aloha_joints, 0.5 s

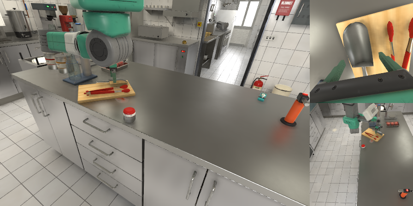R joints -123 87 101 102 -85 -80 30, 141 470 70, 0 0 -100, -17 -99 0, 100. Torso joints 287. Base. Camera -166 -552 493, 47 72 -51, 85 -53 4
[-2.151, 1.521, 1.757, 1.787, -1.476, -1.401, 0.519, 0.91, 0.287, 0.000, 0.000, 0.000]

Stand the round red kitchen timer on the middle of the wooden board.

[-2.164, 1.586, 1.707, 2.088, -1.518, -1.450, 0.256, 0.91, 0.287, 0.000, 0.000, 0.000]
